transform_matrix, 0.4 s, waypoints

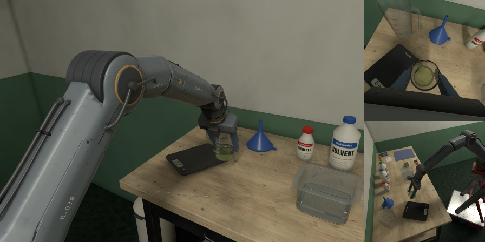R 590 637 106, 32 37 -87, 76 -65 1, 70. Camera 304 -245 619, 13 91 -40, 98 -17 -6
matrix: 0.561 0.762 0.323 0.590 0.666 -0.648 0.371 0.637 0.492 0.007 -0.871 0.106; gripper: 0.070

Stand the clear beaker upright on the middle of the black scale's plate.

matrix: 0.479 0.834 0.274 0.538 0.727 -0.552 0.408 0.708 0.492 0.004 -0.871 0.098; gripper: 0.065
